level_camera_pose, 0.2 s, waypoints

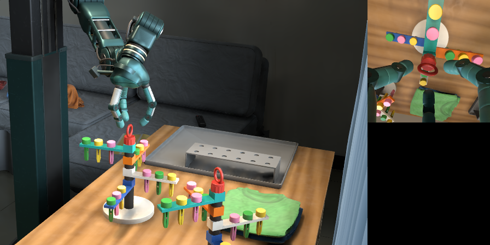R -120 436 1295, 1 100 -3, 58 2 81, 50, tips 0 -34 152, 28 16 152, -29 17 152. Base. Camera 702, 1 32 95, 100 -5 0
R470609574501600497558502581050t500500500i500500500m500500500 B500500500

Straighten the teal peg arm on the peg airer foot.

R468601579506599485559509581050
